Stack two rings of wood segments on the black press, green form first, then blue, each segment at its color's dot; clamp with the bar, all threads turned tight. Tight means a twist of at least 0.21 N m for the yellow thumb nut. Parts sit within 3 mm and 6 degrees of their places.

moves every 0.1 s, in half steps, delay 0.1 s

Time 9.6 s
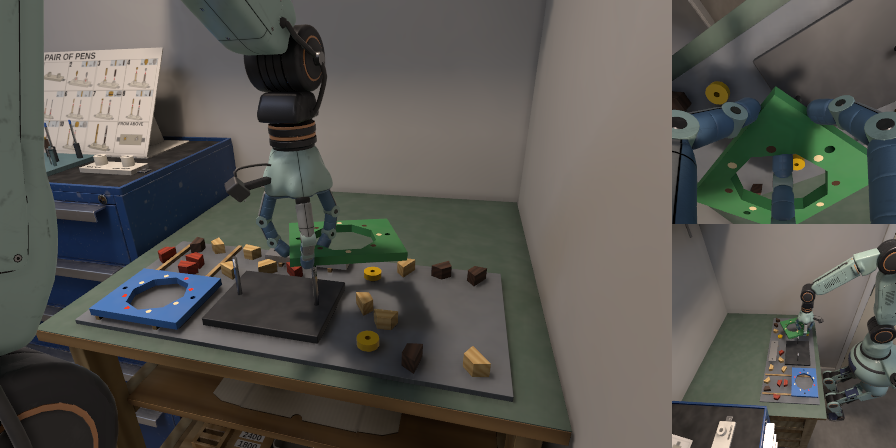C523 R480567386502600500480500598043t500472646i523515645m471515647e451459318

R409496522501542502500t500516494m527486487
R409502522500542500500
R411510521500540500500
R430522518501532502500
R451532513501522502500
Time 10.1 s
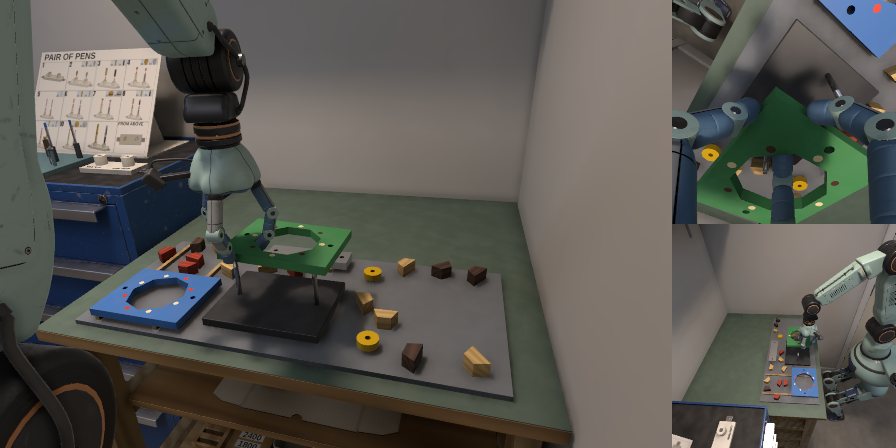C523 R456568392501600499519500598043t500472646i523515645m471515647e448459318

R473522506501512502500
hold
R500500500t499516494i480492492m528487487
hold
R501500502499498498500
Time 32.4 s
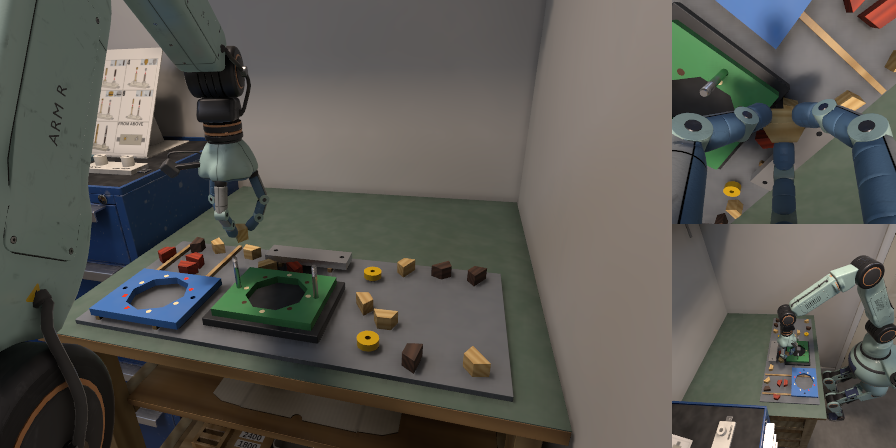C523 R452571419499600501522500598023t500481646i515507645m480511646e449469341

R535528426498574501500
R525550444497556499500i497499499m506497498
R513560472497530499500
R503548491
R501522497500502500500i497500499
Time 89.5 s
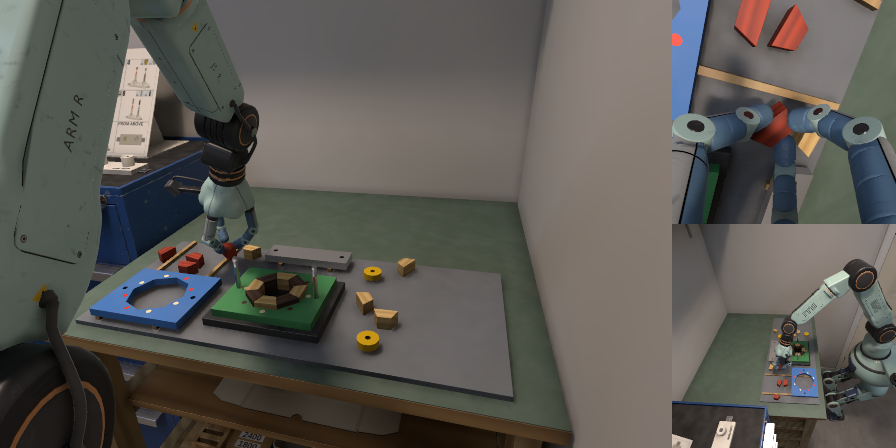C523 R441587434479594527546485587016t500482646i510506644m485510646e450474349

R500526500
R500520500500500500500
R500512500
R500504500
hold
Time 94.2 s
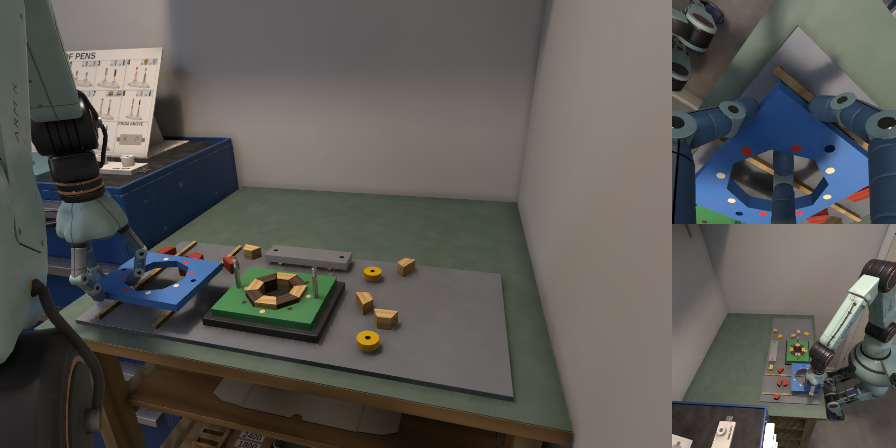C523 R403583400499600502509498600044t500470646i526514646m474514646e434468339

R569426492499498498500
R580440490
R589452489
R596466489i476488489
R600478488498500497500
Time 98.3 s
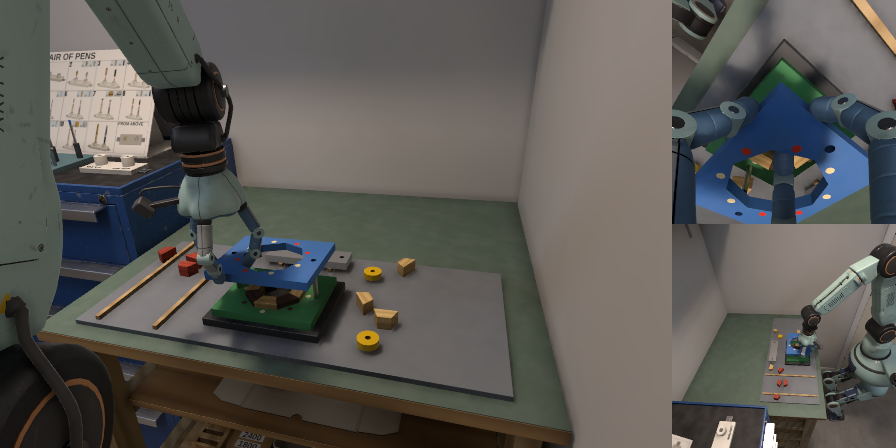C523 R452577394503600500510500600044t500470646i526515646m474515646e448461325

R498516501
R496508501m527488486
R500504500
R504504499
R501502502
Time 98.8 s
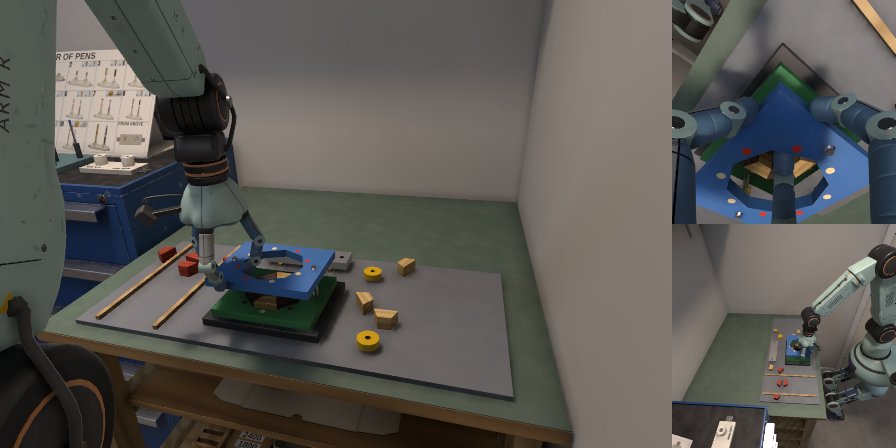C523 R452580394502600501510499600044t500471646i526515646m474515646e448461326

R497500502
R500500500
R502500496
R503502498502496499500
R501502502
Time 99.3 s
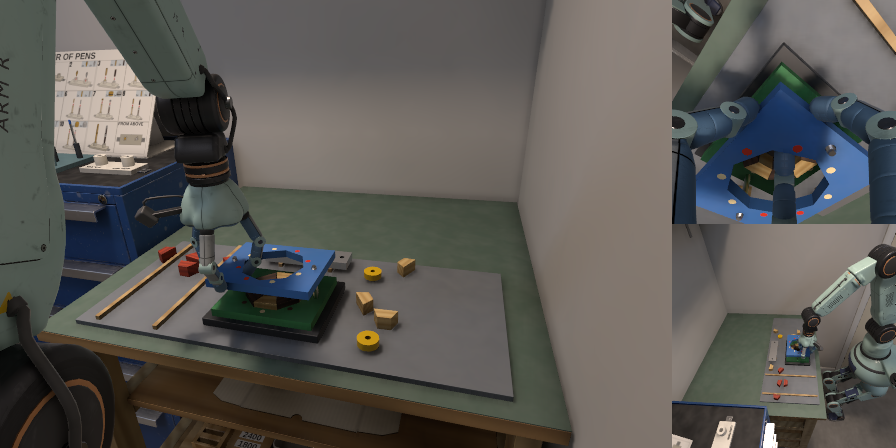C523 R452580393502600501509499600044t500471646i526515646m474515646e448461326

R499502503499502498500
R497502502499508498500
R498502501500504500500
R500504500500498500500
R500502500500496500500
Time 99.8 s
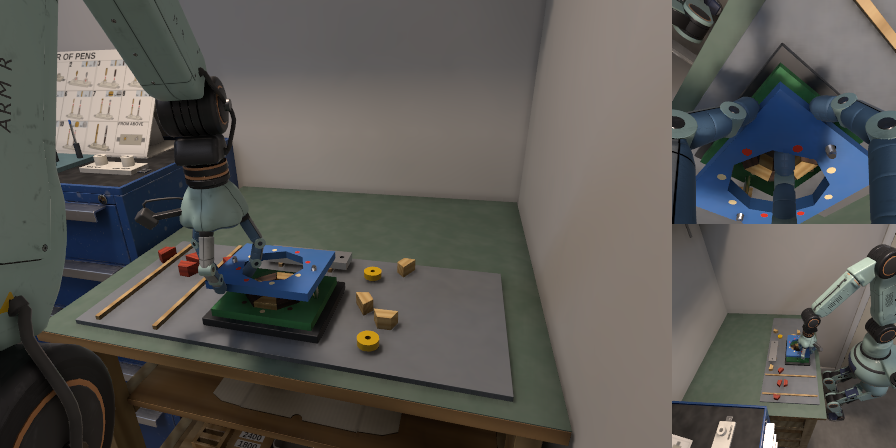C523 R452581394502600501511499599044t500471646i526515646m475515646e448462327

R500500500
hold
hold
R501510502501500502500
R503520501502500503500t499516494i475490489m526487487
R502524499
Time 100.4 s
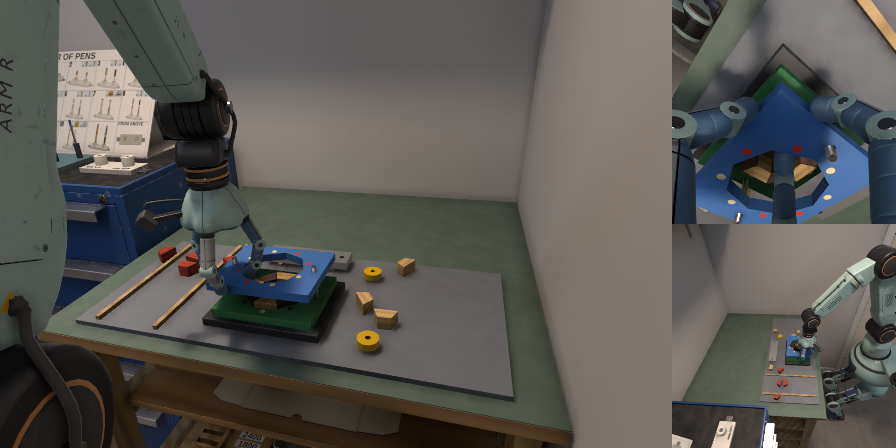C523 R452582394502600501509499600044t500471646i526516646m474515646e448462327

R500522500
R500518500
R500512500
hold
hold
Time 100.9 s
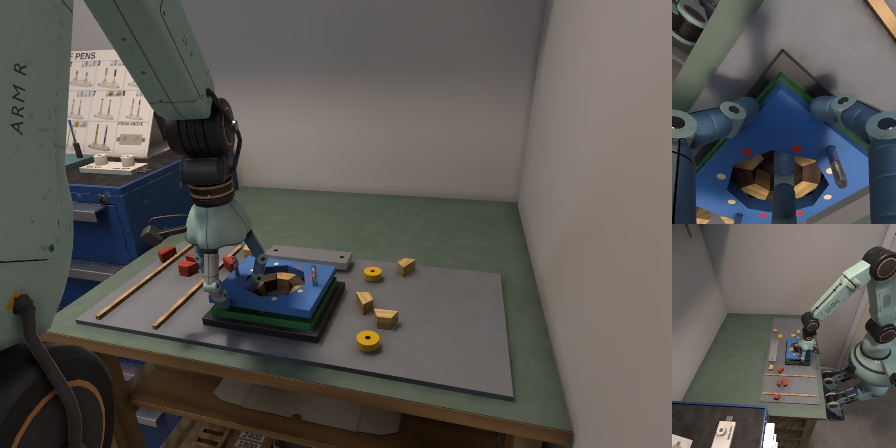C523 R452587394501600502509498600044t500471646i526516646m474515646e449463331

R500502500t500512496i480492492m520490491
Rt500504499i493497498m507497498
Rt500499500i501500500m499500500
Rt500497500i503502500m498502500
Rm498501500
Ri501501500
R501496502
R501468504
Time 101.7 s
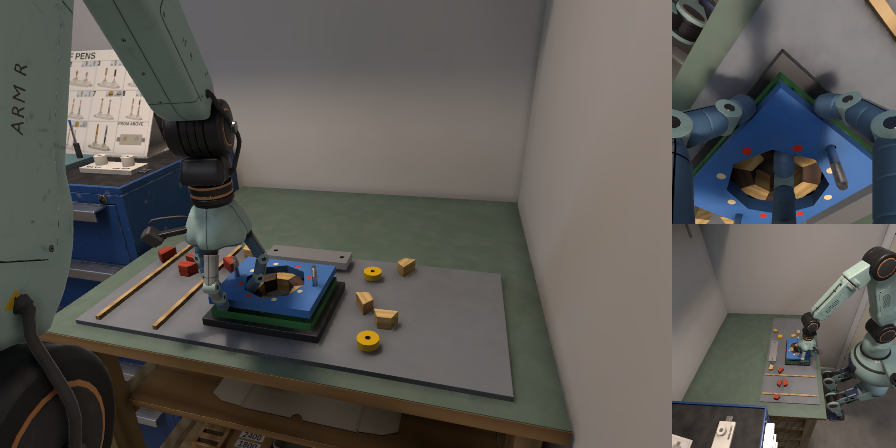C523 R452587394501600502509498600050t500467646i529517646m473516646e449463331

R496438515501504502500t500504501i495497500m504498501
R486428548498512501500t500502500i496498499m503498499
R479440584498520501500t500510497i487492495m513492495
R471472608498524501500t500504500i497498500m504498500
R469506615497528499500i499499501
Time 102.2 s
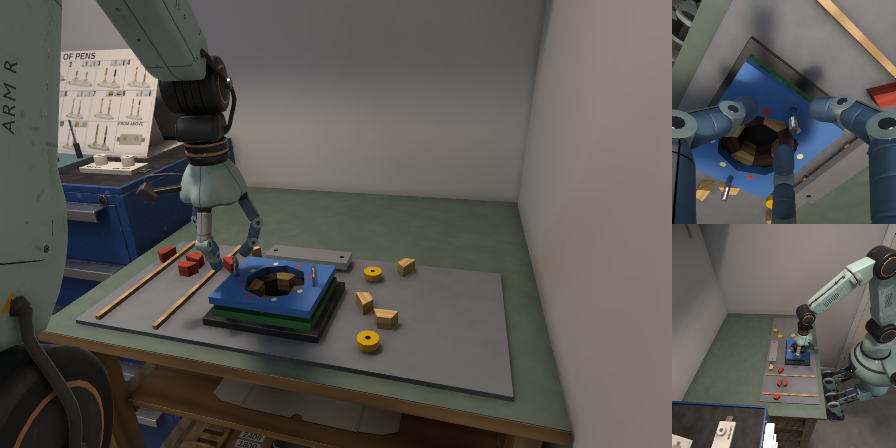C523 R449573404500600502518498598039t500471646i524514645m477513645e448463330

R470536614497528499500t500501502i501500503m500500503
R472556603500526500500i500500501m499500501
R481562573503518501500t500508497i490494496m510494496
R488558544503512501500t500502500i498499500m501499500
R495536518t500505498i493496497m508496497
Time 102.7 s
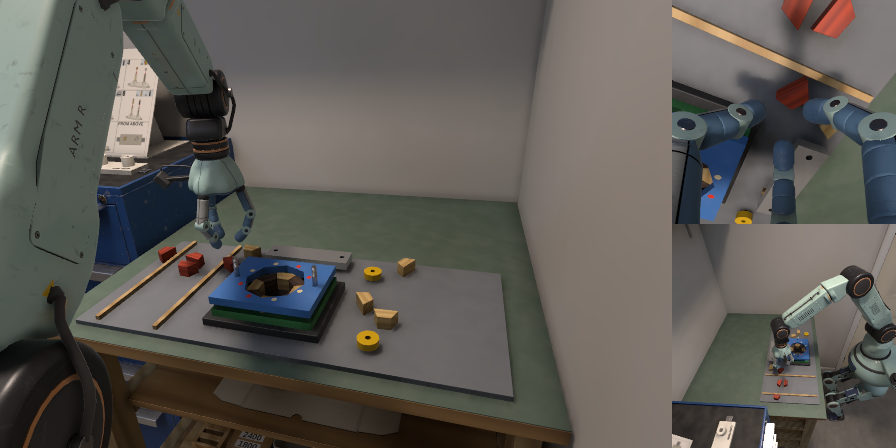C523 R442582431500600499540500592030t500477646i520512646m480511646e445478355

R498514504t500497502i503502502m497502502
Rt500498501
hold
R500504500
R503514501m499501500
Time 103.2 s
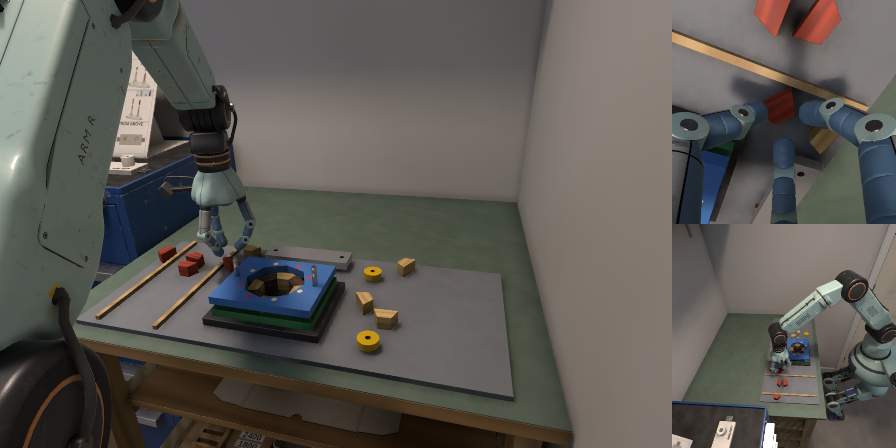C523 R441587433500600500542500591028t500477646i519511646m481511647e445481358

R504524499500498500500
R502526499
R500524500t500505500i496498500m504497500
R500516500
Rt500505500i496497500m504497500
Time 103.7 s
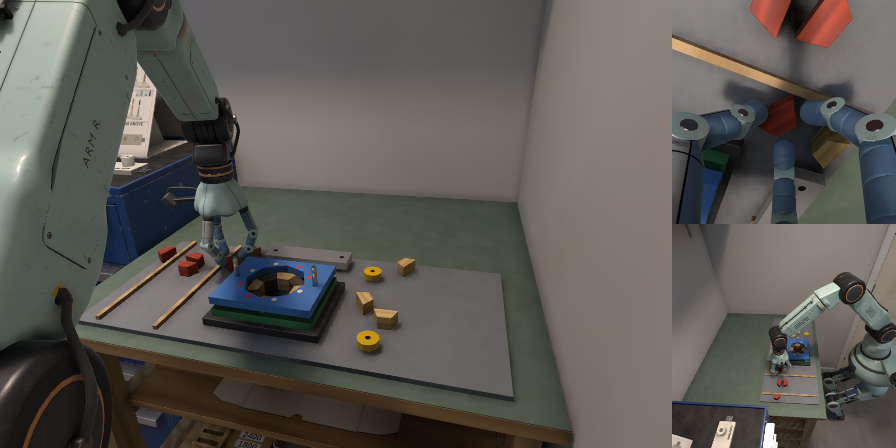C523 R442592433500600500541500591028t500478646i519511647m481511647e445483360

Rt500500501i496497500m501500500
Rt500502499i497498499m504498498
R500502500t500505498i495498498m506496497
Rt500504498i498499498m504497498
R500494500t500505498i497499498m505496498
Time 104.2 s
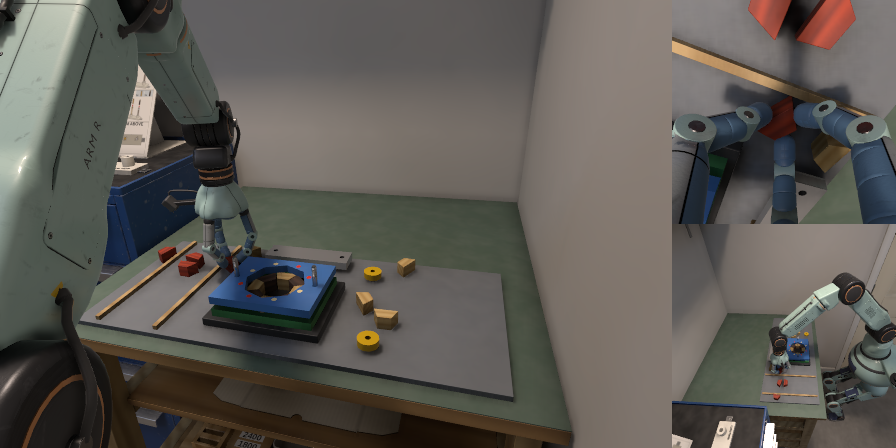C523 R442593433500600500541500591020t500481647i515509646m484510647e445483360

R501464497i498498499
R506430491500504500500m504495498
R519408468498514501500
R533406442497526499500
R545424417497538499500
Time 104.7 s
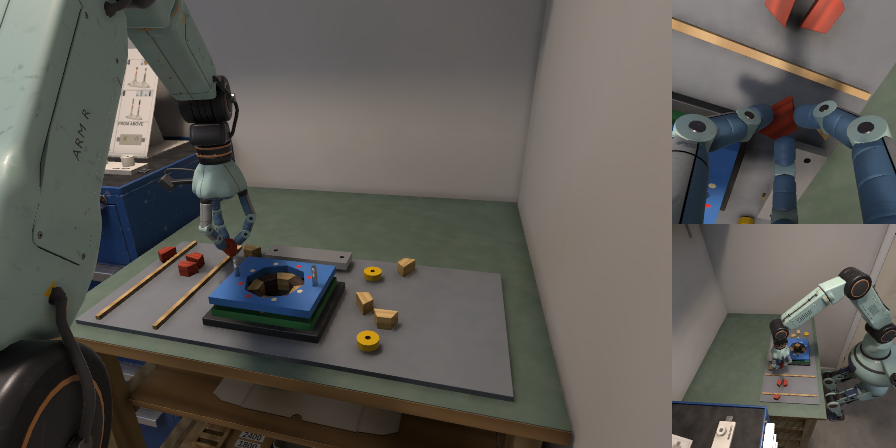C523 R444580430500600500546500589020t500482647i515509646m484510647e446477353

R554450401497546499500i497498499
R558480396496550498500t500505498i496498498m505494497
R556506400496548498500t500506498
R539534428496534498500
R522550461497520499500i497498499
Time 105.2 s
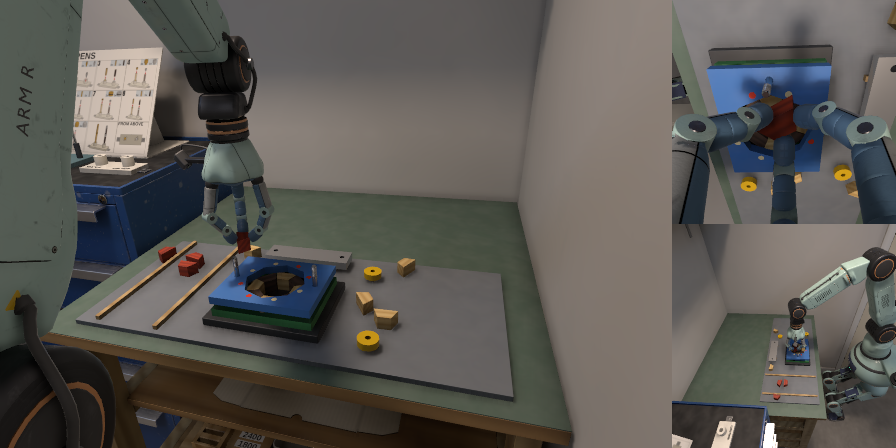C523 R458570405500600499577500563019t500482647i514508646m484509647e450463331

R508536487497508499500t500505498i498498499m504495498
R502514496t500504498i499499499
hold
hold
R500510500t500505498i499498500
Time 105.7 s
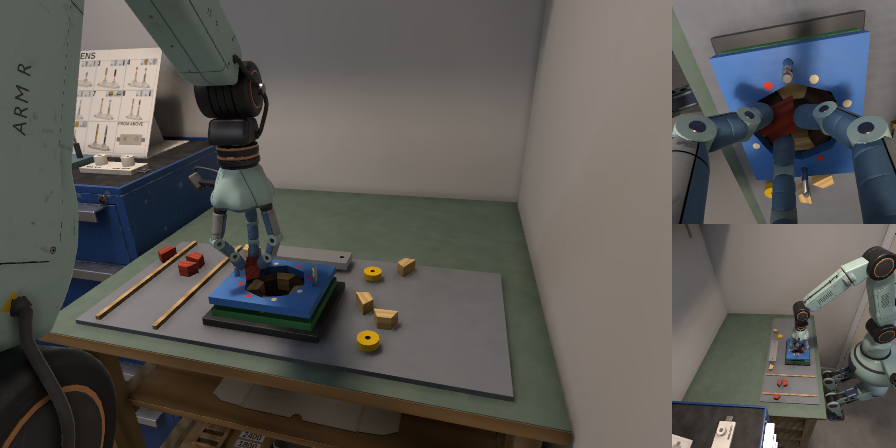C523 R461577400500600498583501556020t500481647i515509646m484509647e450464331

R500518500501498502500
R500526500
R500528500
R496524501
R492516498
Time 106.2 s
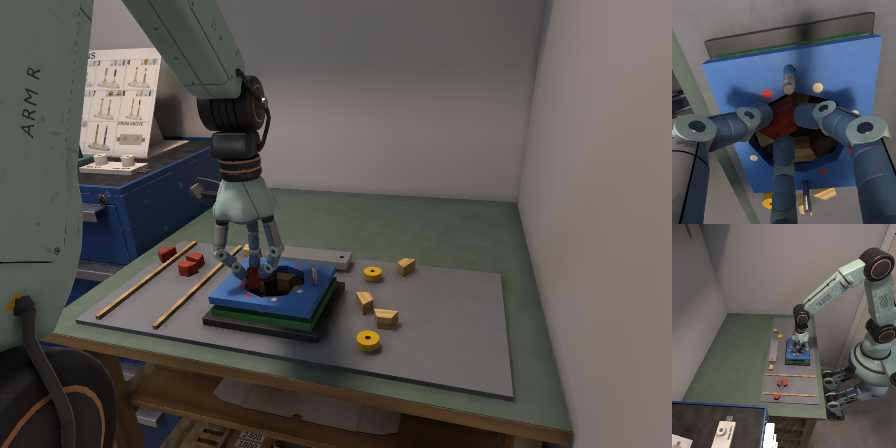C523 R461582400500600498582501557020t500481647i515508646m484509647e451465334

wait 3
Rt500504499m503496499
Rt500501500i500499500m501499500
Rt500499500i501501500m499501500
R500502500t500497500i503502500m497502500
Rt500496500i504502500m496502500
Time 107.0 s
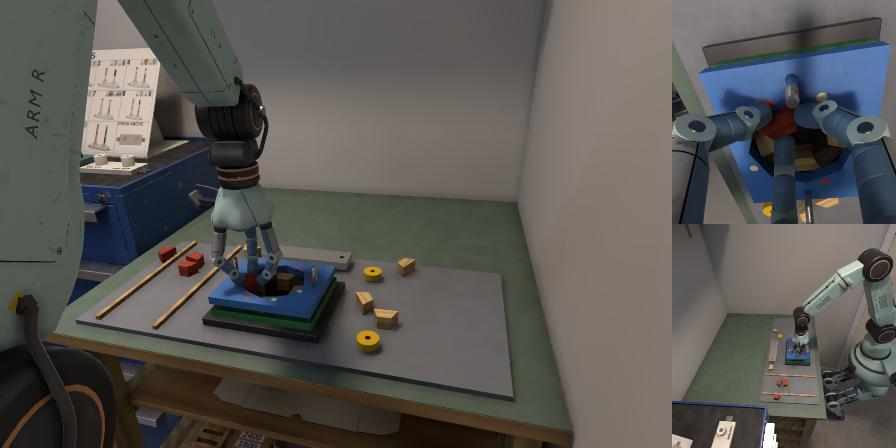C523 R460584399500600498582501557022t500480647i516509647m483510647e451465335

hold
Rt500497500
hold
R502496499t500498500
R511472498501506502500t500498500
R524450493501512504500t500499500i501501500
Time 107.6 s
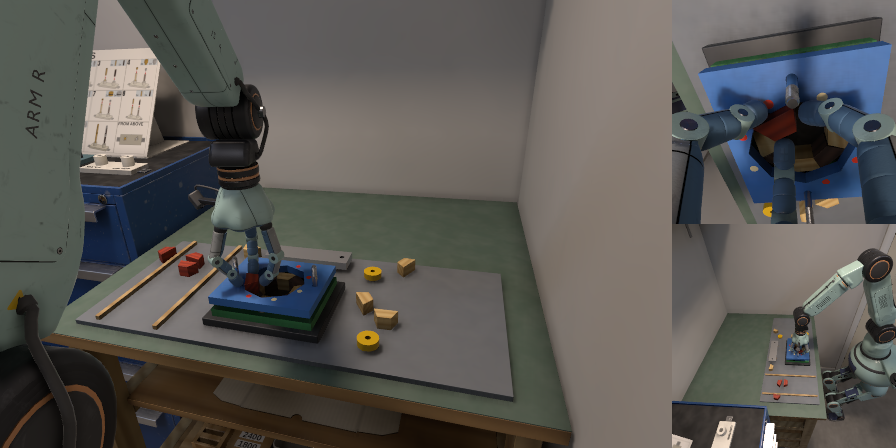C523 R460584399500600498582501557030t500477647i519511647m480512647e451465335

R557450484502528511500t500501500
R587462475502542518500t500501500i501501500m500500499
R604480472502550521500
R606496472499552520500
R608508471497552521500
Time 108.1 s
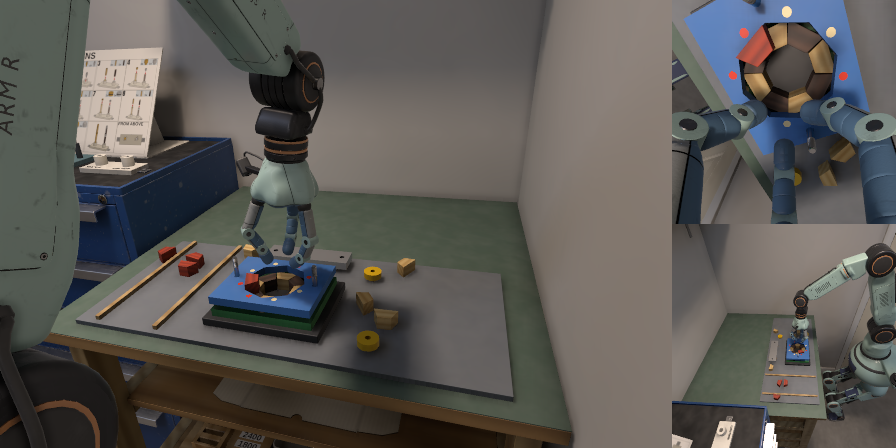C523 R477573394487599502595512530030t500477646i520512647m480512646e455463327

R605518470496548522500
R603532470493546522500
R593544474492542520500
R567552482494530513500
R538550489497516507500
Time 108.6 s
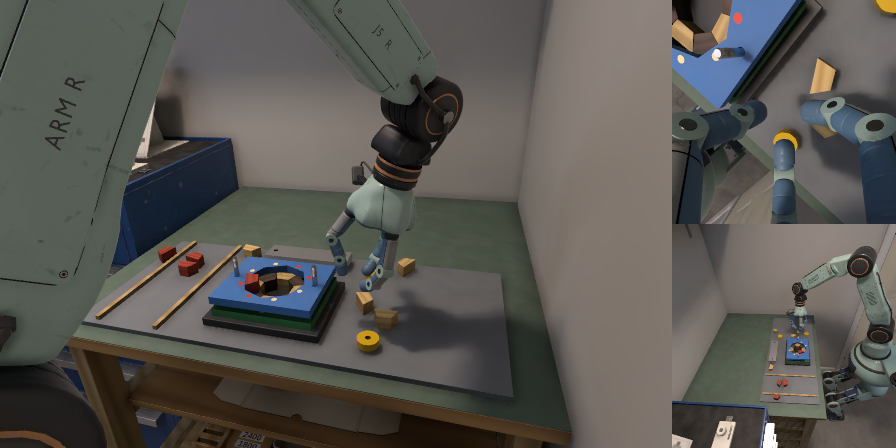C523 R505579387468595507593533485031t500477646i520512647m480512646e472470334

R516532494498508501500
hold
hold
R500500500500500500500
hold
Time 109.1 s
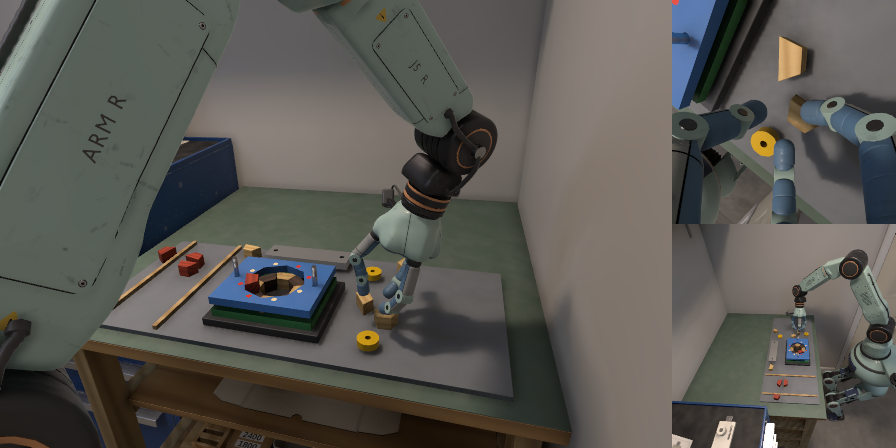C523 R510586385466594509591535477031t500477646i520512647m480512646e478474337

R500502500
R500514500
R500528500
R502530499
R500524500t500505500i496497500m504498500
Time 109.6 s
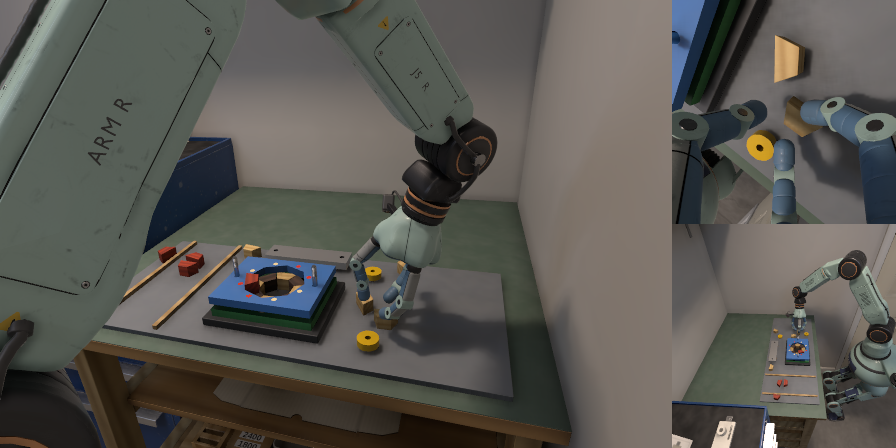C523 R510590385466594509591535477031t500477646i520512647m480512646e480475338

R500514500
R499508498t500505500i496497500m504498500
Rt500505500i495498500m504497500
Rt500501499i497499499m502499499
Rt500502498i494498497m505497497
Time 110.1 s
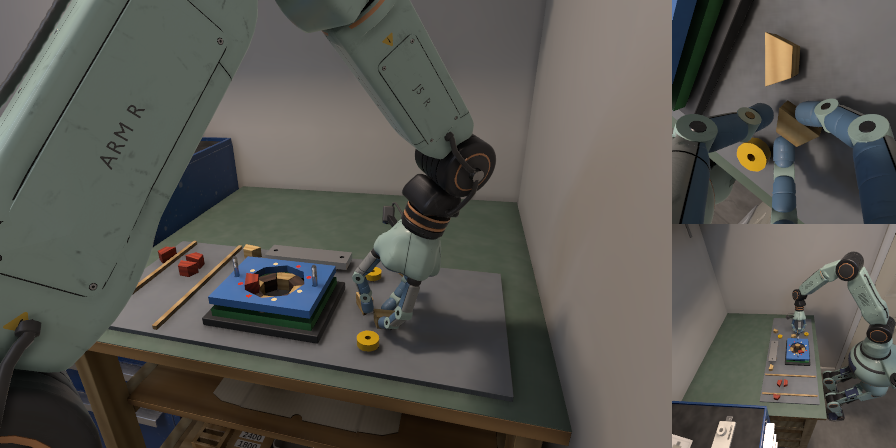C523 R510593385466594509591535477021t500483647i517509647m483510647e481477339

Rm505498497
Ri495498497
Rt500501500
R500490500
R498462501
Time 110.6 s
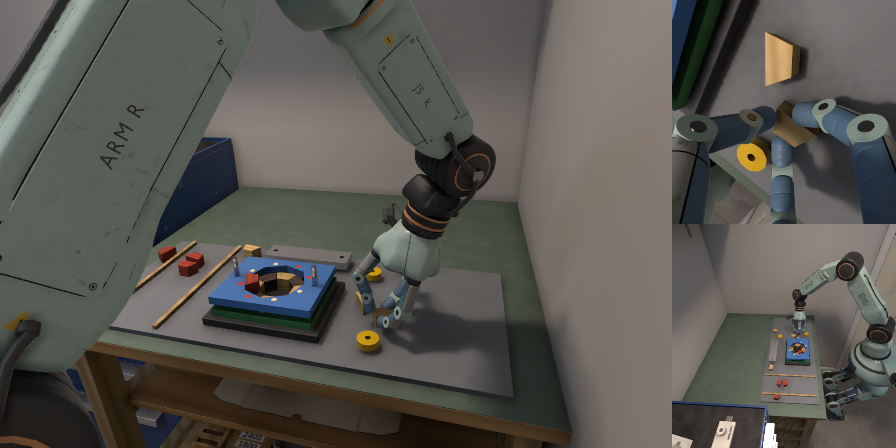C523 R510593385466594509591535477018t500485645i516507646m483508646e481477339

R491434504500494500500
R473412513501482497500
R454410521501468494500
R433422530500454493500
R420444535499446496500
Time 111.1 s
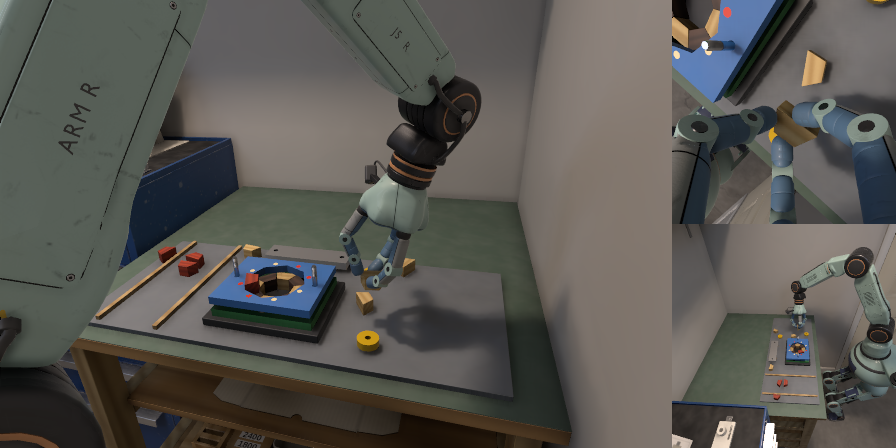C523 R504575387467594505594533490018t500485645i516507646m483508646e472470334

R411462540499440498500
R410478541497436499500
R408492542497434502500
R407506541498436504500
R409522540497438507500
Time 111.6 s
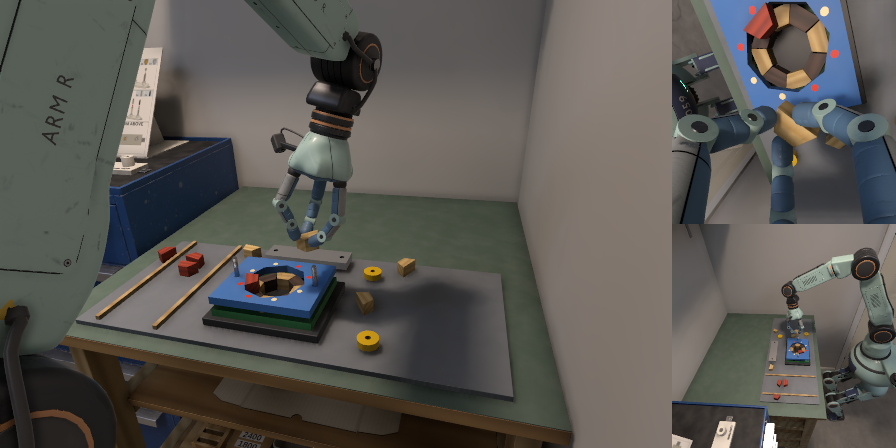C523 R480566397473595486585530543018t500485645i516507646m483508646e461468337

R420536535496446508500
R445546525497464507500
R468544514499478506500
R487524506
hold
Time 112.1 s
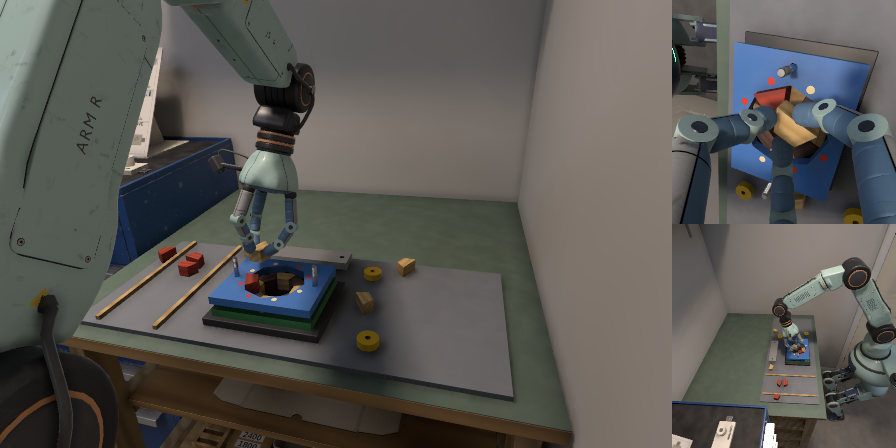C523 R462575405478593472558536573018t500485645i516507646m483508646e457475349

R500500500
hold
R502502499
R503510501
R503516501499502498500
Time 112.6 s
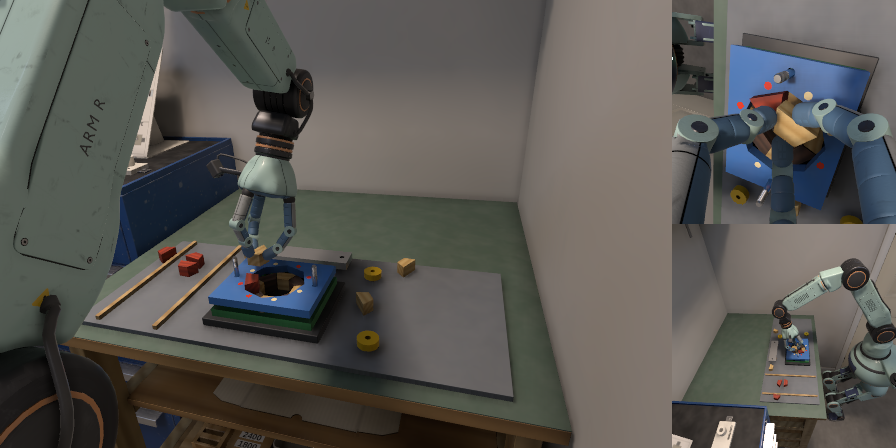C523 R462576405478593472558536573018t500485645i516507646m483508646e457475349

R499518496
R496518491
R497514492
R499510498
R497508502
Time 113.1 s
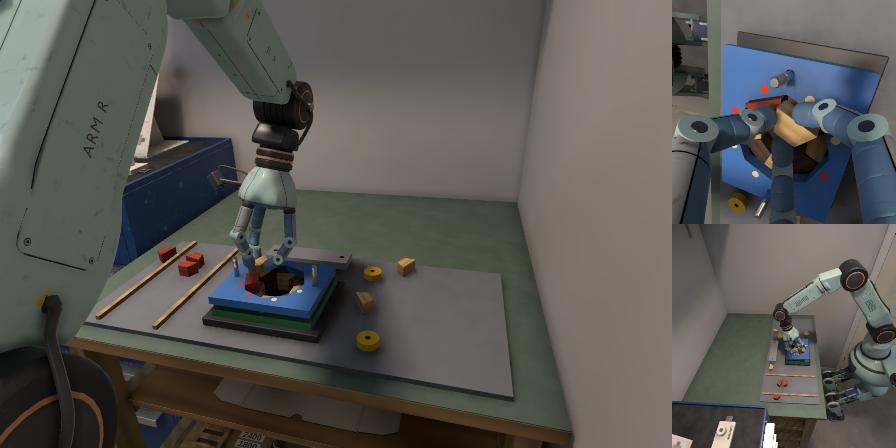C523 R462581404478593472559536573018t500485645i516507646m483508646e458476350

R495508503
R497514502
R498516501
R500510500
hold
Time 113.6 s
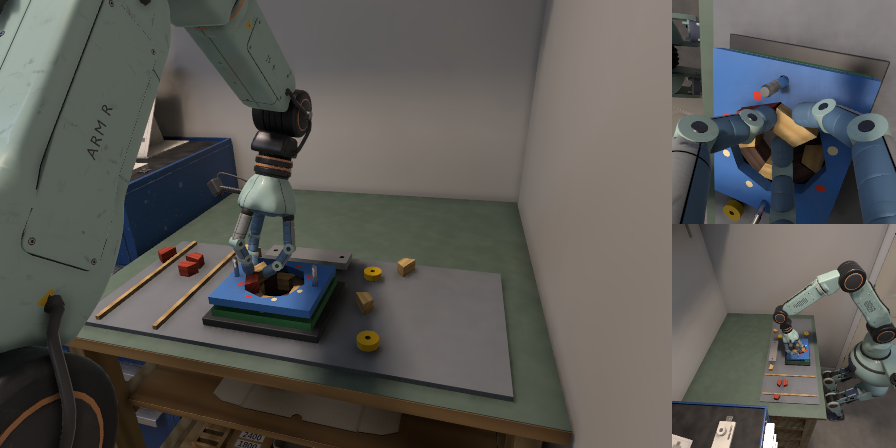C523 R461584405478593472559536573017t500485645i515506645m483508646e458477352

Ri496501500
hold
hold
hold
Ri498501500m502500499
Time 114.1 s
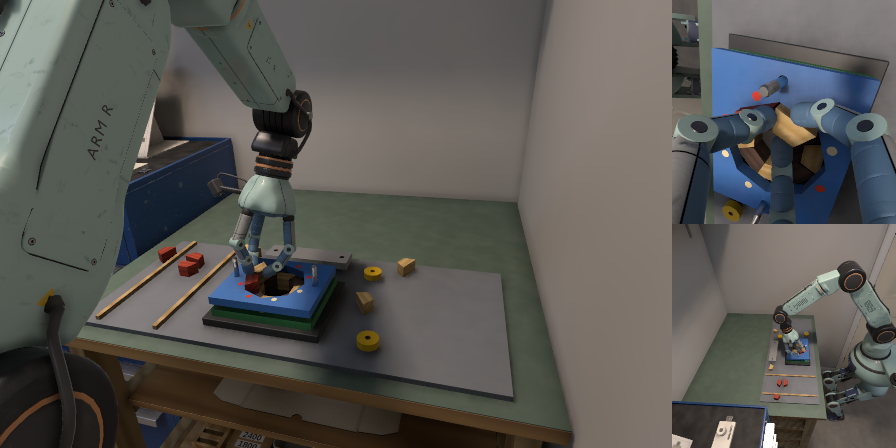C523 R461584405478593472559536573017t500485645i515506645m483508646e458477352

Rt500499500i501500500m499500500
Rt500497500i502501500m498501500
Rt500495500i504503500m497502500
hold
Ri504503501m498502500
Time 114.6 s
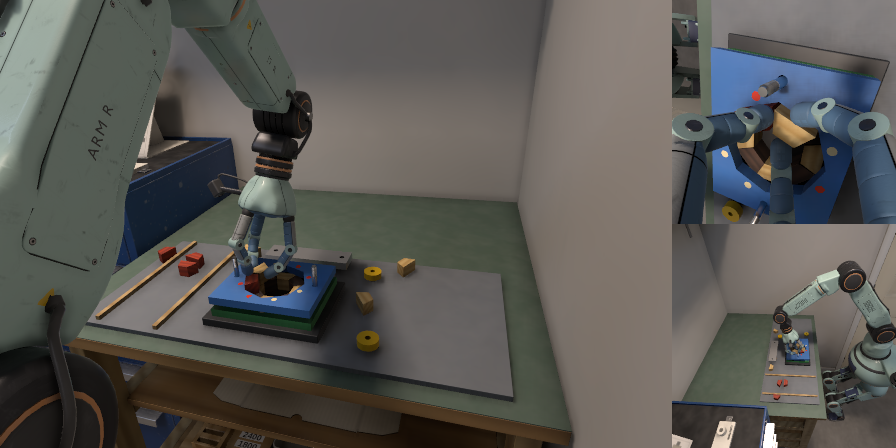C523 R461584405478593472559536573022t500481645i516505644m480509646e458478352

Ri505503502m500501500
Ri505504502
R495480503503494501500i506504503
R489448509504488502500t500499500i507505503
R471440524512468504500t500493501i506505501m496503500
R445452547523440506500t500493501m496504500
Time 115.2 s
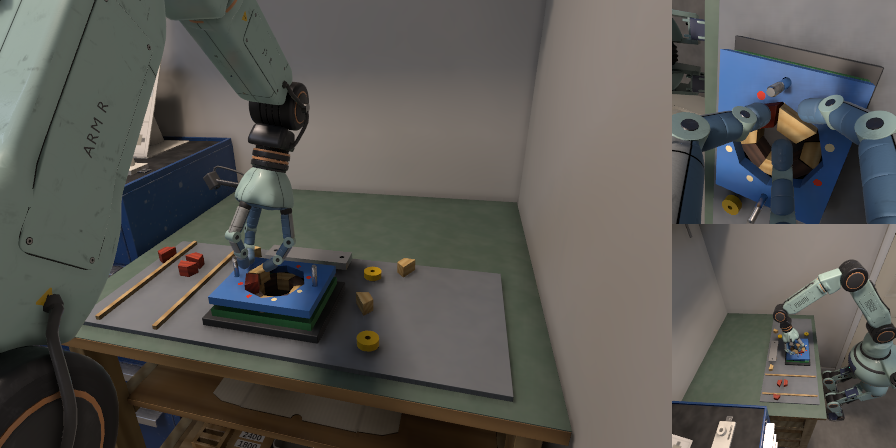C523 R460579405479594473555535576029t500480645i522509646m479510646e457476350

R426472562531420506500t500494501i502503500
R420490568532414505500m498502501
R422506567528414503500
R422516567526414499500t500499500i500501500
R422528567525416498500
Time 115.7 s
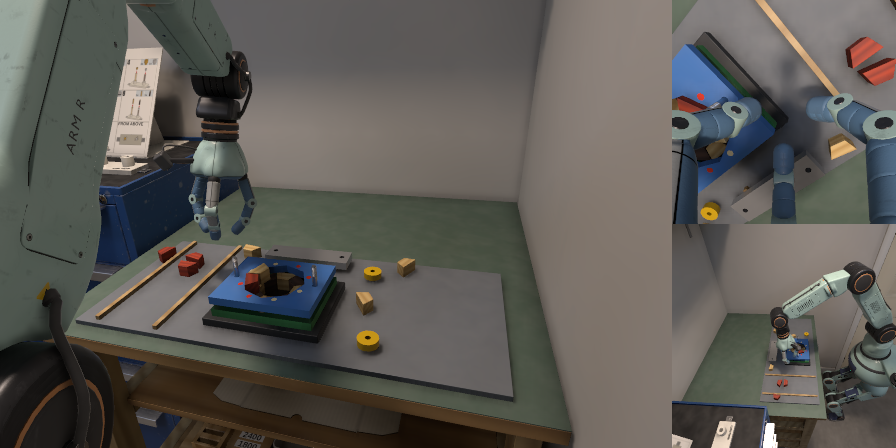C523 R442573422490598486488513598040t500472646i525513646m475514647e447476351

R424540563523418494500
R438552551517434493500
R458558535511456495500
R479546519508476497500
R494520506
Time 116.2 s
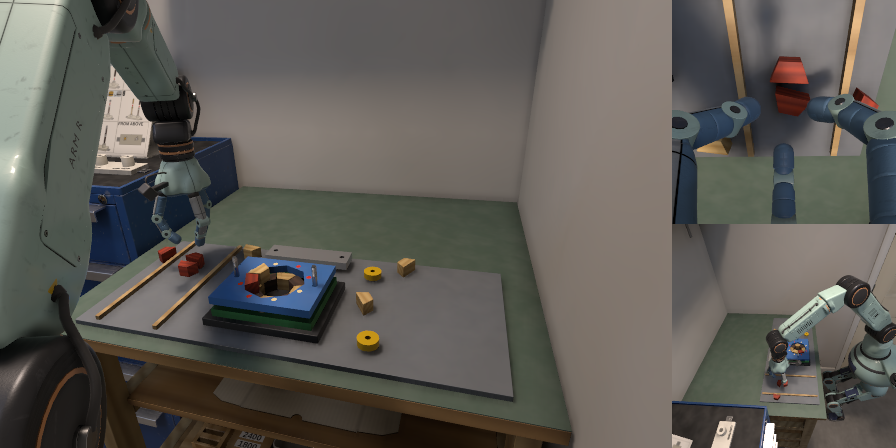C523 R424584437500600499430501571041t500471646i525514646m475514647e438484360

hold
hold
R500504500
R500516500
R502528499501502502500
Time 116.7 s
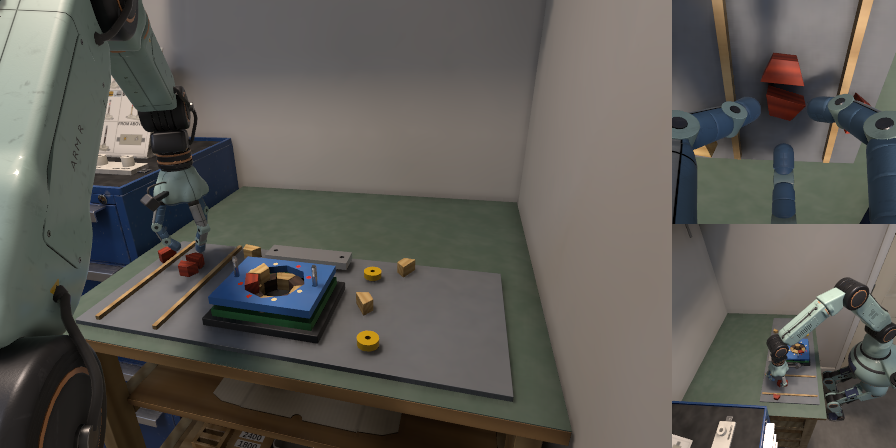C523 R423587438500600501427499569041t500471646i525514646m475514647e437485361

R502530499
R500524500t500505501i496498501m506497500
R500514500t500511501i490495501m511494500
R500506500t500512500i490494500m511494500
Rt500503498i496497498m505498498
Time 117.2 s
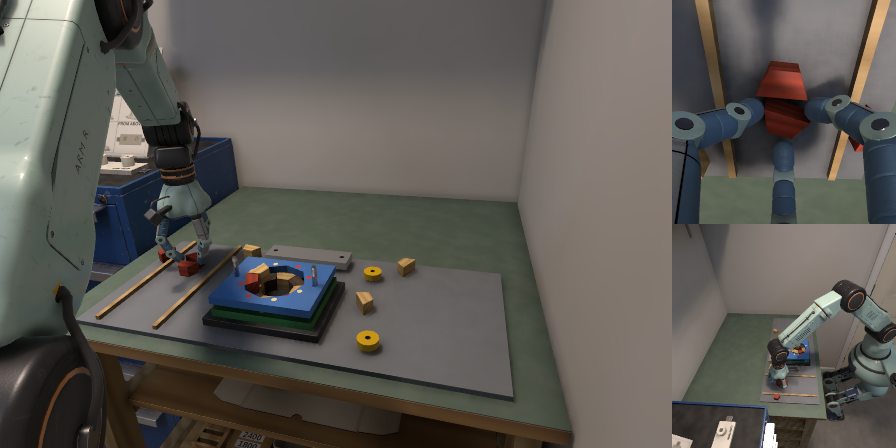C523 R423593438500600502428499569032t500476647i522512647m479512647e437487363

Rt500505498i493496497m507496497
hold
hold
R503464498
R511430491500498500500m507499497
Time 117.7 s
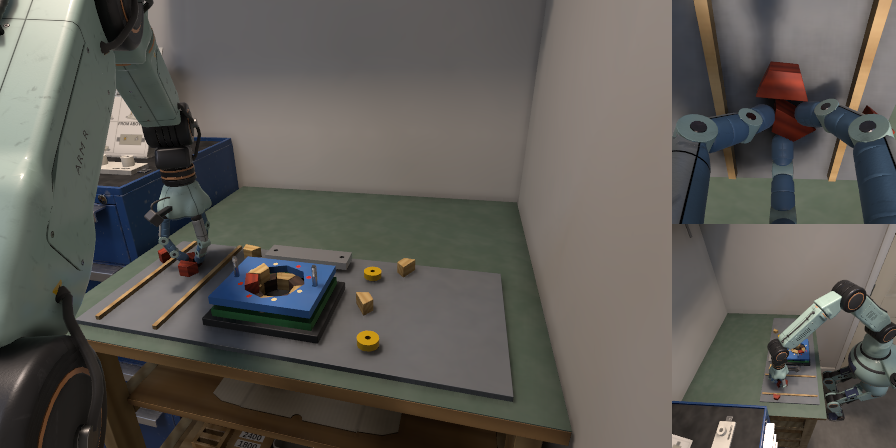C523 R423594438500600502428499569019t500484646i517509646m484507646e437487363

R533418463498494501500
R561424433498492501500
R579440413500490500500m506499498
R587454403499488498500
R587470401497490499500i493498497
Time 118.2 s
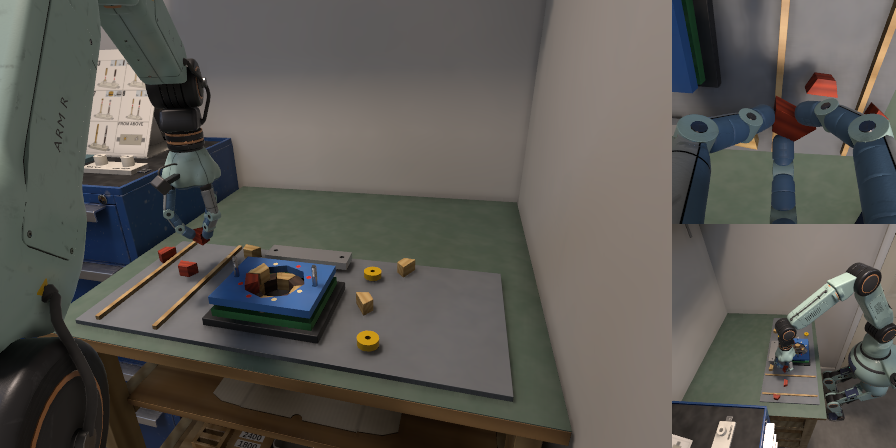C523 R435575425499600502424498565019t500484646i517509647m485508646e444472347

R592482400497492499500
R594496399
R587510403499498498500
R567530424t500501499m507500497
R544544451
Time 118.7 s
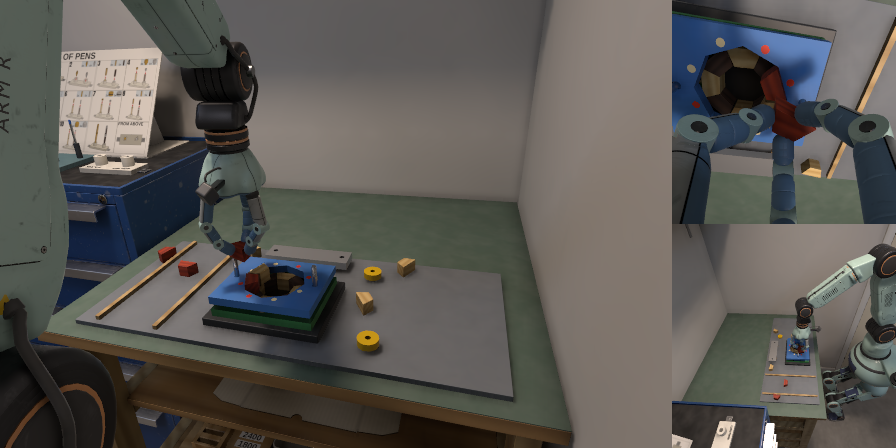C523 R460571398499600502420498560019t500484646i517509646m485508646e449461325

R520532477
Rm506500498
Ri493499497
R500500500
Rt500501500
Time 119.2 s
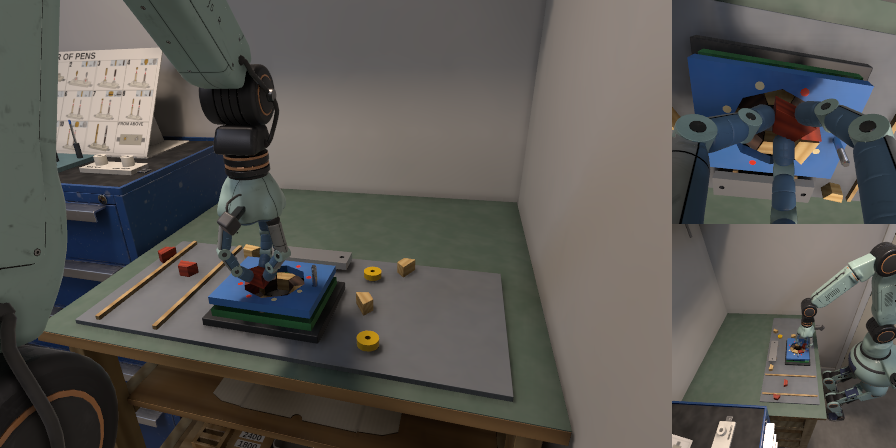C523 R465577391500600502420499560019t500484645i517509646m485508646e450461324

R502504499498500504500
R502506499496500508500
R501512504
R497516509
R494514506
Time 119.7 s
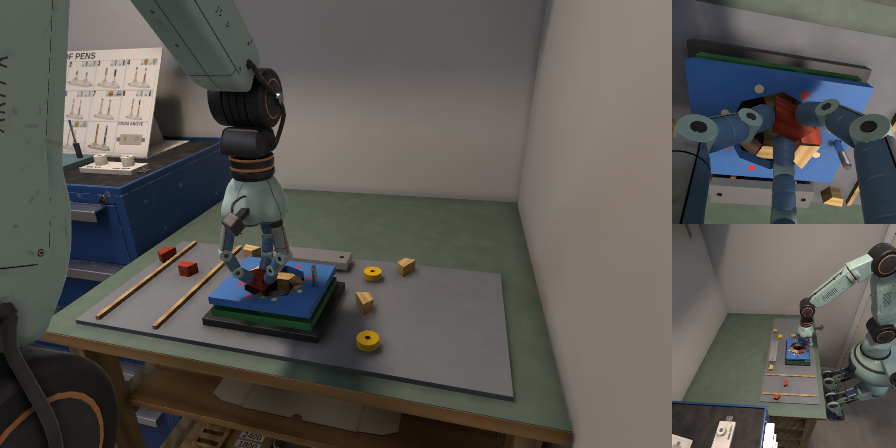C523 R466579391496600499420497560019t500484646i517509646m485508646e451462326

R497510502
R499508498
R497508495
R496514498
R497518499
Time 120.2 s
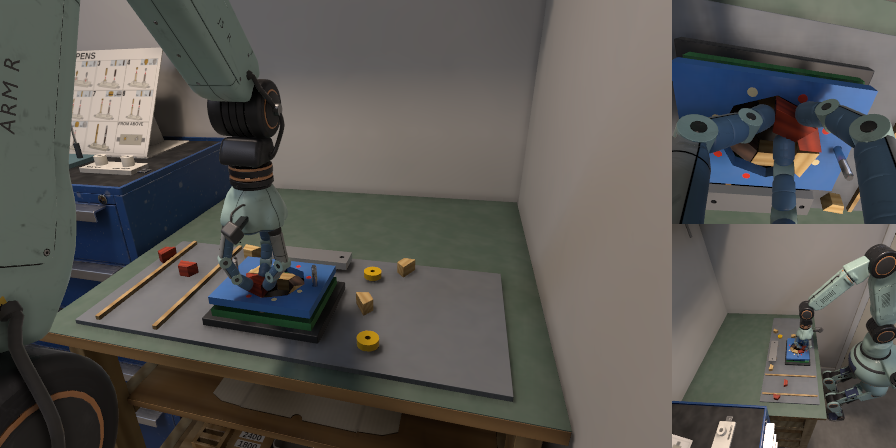C523 R465582392496600499420497560019t500484646i517509646m485509646e452462328

hold
hold
hold
R500502500i494499498m505500499
Rt500501500i498500500m502500500
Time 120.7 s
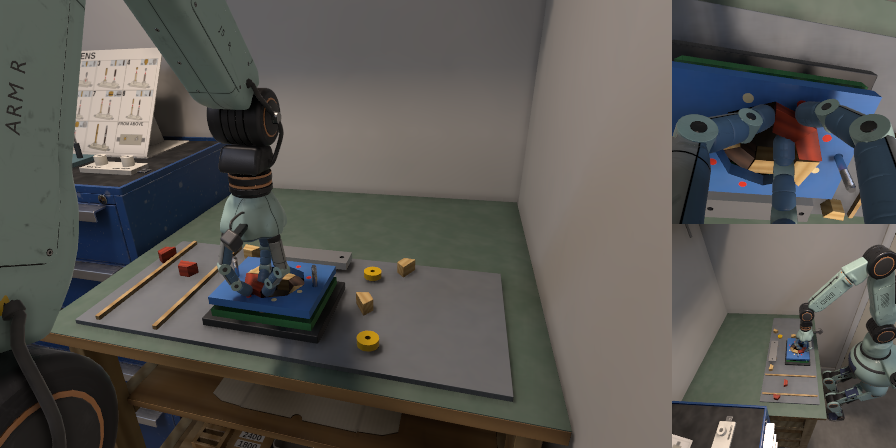C523 R464584392496600500420497560019t500484646i517509646m485509646e452463329

Rt500499500i501501500m499500500
Rt500496500i503502500m498501499
Rt500496500i504502500m497502499
Rt500497500
Rt500498500
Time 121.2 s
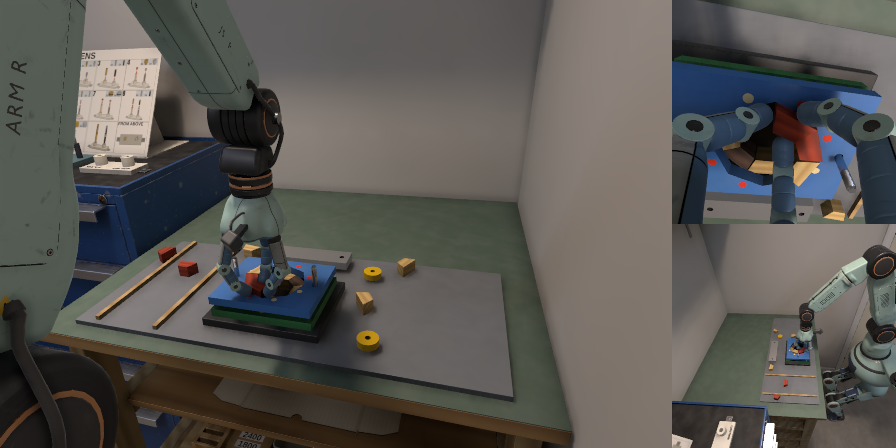C523 R464584392496600499420497560024t500481646i518510646m482509646e452463329

hold
R500494500t500498500i502501500
R499470503i502502501
R496448515500498500500i500500501
R486446551502492499500t500499501m500501501
